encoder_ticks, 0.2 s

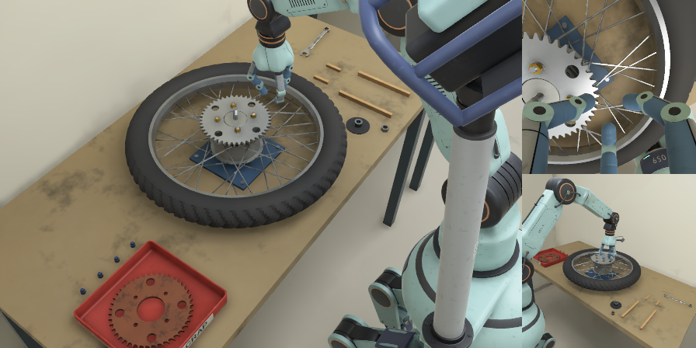R joints 3 21 88 -2 61 150, 502 -36 187, -2 -4 -100, -88 -47 4, 36, tips 0 -26 146, 22 13 146, -22 13 146. Torso joints 194. Base. Camera -168 777 1083, 44 -49 -75, -76 -66 -1
2080,2286,3055,2022,2746,3755,36,0,-26,146,22,13,146,-22,13,146,194,0,0,2048

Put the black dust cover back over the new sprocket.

2146,2245,3126,2039,2711,3724,36,0,-26,146,22,13,146,-23,13,147,194,0,0,2048
